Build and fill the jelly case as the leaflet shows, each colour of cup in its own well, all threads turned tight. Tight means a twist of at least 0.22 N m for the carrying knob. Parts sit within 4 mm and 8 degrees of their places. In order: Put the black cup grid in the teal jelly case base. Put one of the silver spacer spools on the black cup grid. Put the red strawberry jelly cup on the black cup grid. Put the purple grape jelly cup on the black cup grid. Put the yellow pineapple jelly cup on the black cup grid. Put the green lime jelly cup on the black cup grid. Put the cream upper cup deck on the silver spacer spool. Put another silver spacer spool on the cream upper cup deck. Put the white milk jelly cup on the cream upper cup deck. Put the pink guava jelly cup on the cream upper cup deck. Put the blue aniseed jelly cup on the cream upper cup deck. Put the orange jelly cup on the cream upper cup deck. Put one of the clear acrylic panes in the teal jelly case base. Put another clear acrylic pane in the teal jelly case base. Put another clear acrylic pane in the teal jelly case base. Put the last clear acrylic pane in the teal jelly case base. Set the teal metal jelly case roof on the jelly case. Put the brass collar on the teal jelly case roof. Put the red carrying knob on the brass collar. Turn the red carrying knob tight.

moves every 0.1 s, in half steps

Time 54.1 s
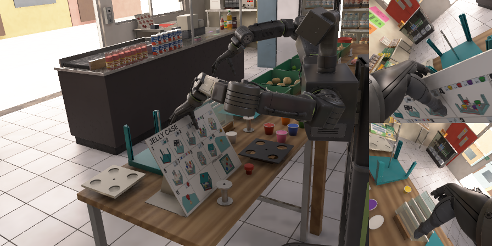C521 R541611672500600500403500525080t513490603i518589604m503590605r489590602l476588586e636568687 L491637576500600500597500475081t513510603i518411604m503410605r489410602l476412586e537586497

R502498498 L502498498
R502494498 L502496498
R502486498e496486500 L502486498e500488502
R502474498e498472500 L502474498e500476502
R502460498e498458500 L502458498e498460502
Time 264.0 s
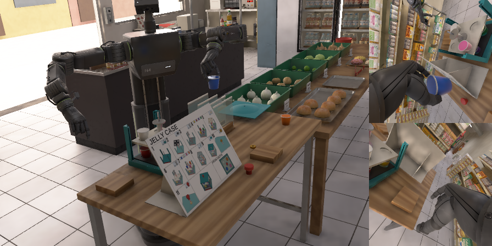C521 R389636574501600500575500434047t513498604i513580605m505536562r492534555l482533550e355581659 L521602622529587460582499558029t513489605i513432605m505462553r492464547l482465542e564572718

L386524457500518500500e441508423
L394546461498518500500e443520429
L402564464498518502500e445532436
L407578466498518502500e446540444
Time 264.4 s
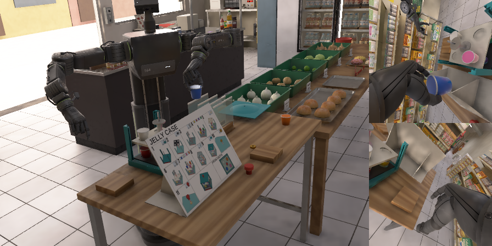C521 R389636574501600500575500434047t513498604i513580605m505536562r492534555l482533550e355581659 L502610614525587457587499549029t513489605i513432605m505462553r492464547l482465542e554575706

L411586468498518502500
L411590468498518500500
L409590468500518500500
L409590466500518500500
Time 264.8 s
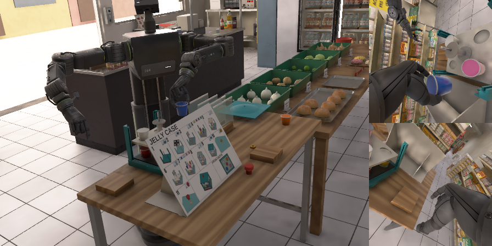C521 R389636574501600500575500434047t513498604i513580605m505536562r492534555l482533550e355581659 L486626608520587455592499539029t513489605i513432605m505462553r492464547l482465542e544583697

L411590468498518500500
L413590468498518500500
L415588468498518500500
L423578473498516502500
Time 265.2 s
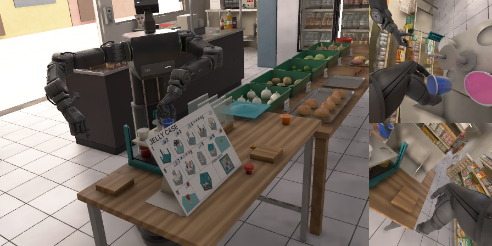C521 R389636574501600500575500434047t513498604i513580605m505536562r492534555l482533550e355581660 L471641601515587453596499529029t513489605i513432605m505462553r492464547l482465542e529593690

L435564477498512502500
L460542488
hold
hold
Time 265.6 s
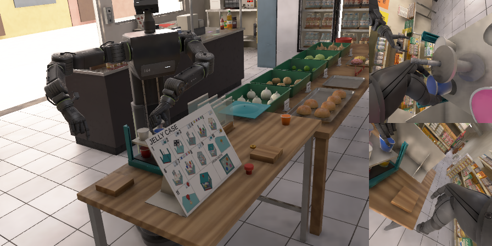C521 R389636574501600500575500434047t513498604i513580605m505536562r492534555l482533550e355581660 L464649599512587452597500525029t513489605i513432605m505462553r492464547l482465542e519600688

hold
L502498504
hold
hold
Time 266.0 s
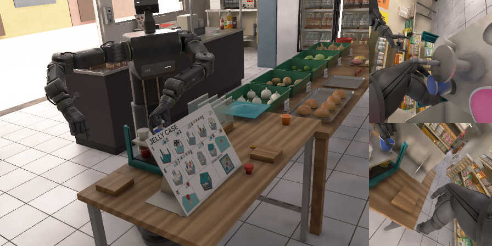C521 R389636574501600500575500434047t513498604i513580605m505536562r492534555l482533550e355581659 L464649599512587452597500525029t513489605i513432605m505462553r492464547l482465542e519600688

hold
L504496504
hold
hold
hold
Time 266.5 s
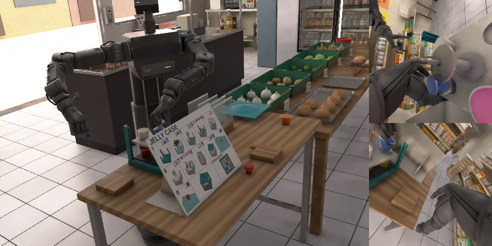C521 R389636574501600500575500434047t513498604i513580605m505536562r492534555l482533550e355581659 L464649599512587452597500525029t513489605i513432605m505462553r492464547l482465542e519600688

L504504504500502498500e492496498
L504508504
L506512504
L506514504
